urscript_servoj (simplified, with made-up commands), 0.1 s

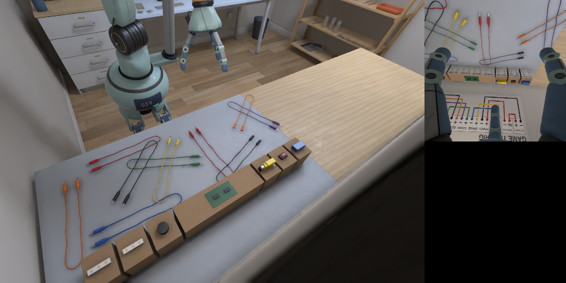R joints -25 -9 107 -14 58 -34, 394 134 312, 29 -1 -96, 43 90 12, 142, tips 0 -82 147, 71 41 147, -71 41 147. Torso joints 207. Base. Camera 885 -189 636, -50 38 -78, 54 84 6
servoj([-0.4307, -0.1504, 1.8716, -0.2422, 1.0057, -0.5875])
rq_move(0)
set_thumb([0.000, -0.082, 0.147])
set_index([0.071, 0.041, 0.147])
set_middle([-0.071, 0.041, 0.147])
set_torso([0.207])
set_base([0.000, 0.000, 0.0000])

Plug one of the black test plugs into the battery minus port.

servoj([-0.5370, -0.0250, 1.7260, -0.1931, 1.1518, -0.5602])
set_base([0.000, 0.000, 0.0002])
